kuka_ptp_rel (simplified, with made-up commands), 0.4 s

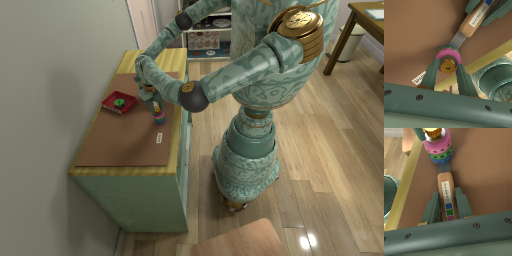R joints 62 28 -85 61 -79 65 -106, 502 -87 28, -11 69 -71, 99 16 0, 27. L joints 72 10 -86 75 99 -101 -144, 484 18 80, 0 0 -100, -87 -49 0, 34. Torso joints 374. Base. Camera 397 739 728, -6 -67 -74, -99 15 -6

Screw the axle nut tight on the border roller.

R: PTP_REL {A1 -0.01, A2 -0.02, A3 0.00, A4 -0.05, A5 0.01, A6 0.02, A7 -0.03}
R: GRIP(0.0)
L: PTP_REL {A1 2.19, A2 0.08, A3 -3.44, A4 -0.03, A5 1.30, A6 3.17, A7 46.56}
